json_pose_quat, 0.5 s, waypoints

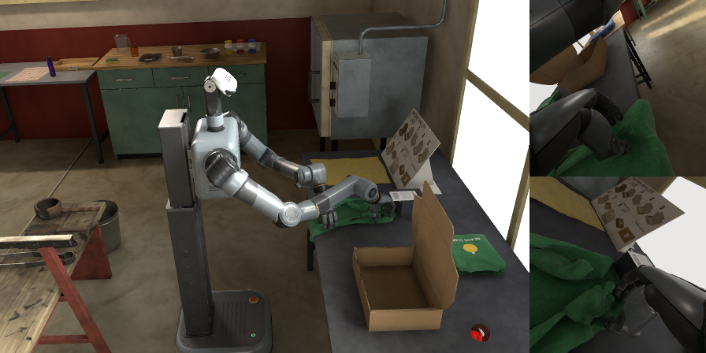R 719 -19 28, 11 2 -99, 75 66 9, 40, tips 17 18 124, 26 75 125, 6 75 125, -15 75 121. L 471 -55 22, 1 0 -100, -33 94 0, 37, tips 17 -20 124, 26 -73 125, 6 -73 124, -15 -73 121. Base. Camera 245 -1768 1210, -1 88 -48, 100 -2 -4
{"right": {"position": [0.719, -0.019, 0.028], "rotation": [0.045, 0.413, 0.909, 0.030], "gripper": 0.040, "thumb": [0.017, 0.018, 0.124], "index": [0.026, 0.075, 0.125], "middle": [0.006, 0.075, 0.125], "ring": [-0.015, 0.075, 0.121]}, "left": {"position": [0.471, -0.055, 0.022], "rotation": [0.005, -0.168, 0.986, 0.000], "gripper": 0.037, "thumb": [0.017, -0.020, 0.124], "index": [0.026, -0.073, 0.125], "middle": [0.006, -0.073, 0.124], "ring": [-0.015, -0.073, 0.121]}, "base": [0.000, 0.000, 0.000]}

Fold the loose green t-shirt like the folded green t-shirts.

{"right": {"position": [0.719, -0.018, 0.025], "thumb": [0.017, 0.019, 0.124], "middle": [0.006, 0.075, 0.124]}, "left": {"position": [0.471, -0.055, 0.018], "index": [0.026, -0.074, 0.125]}}
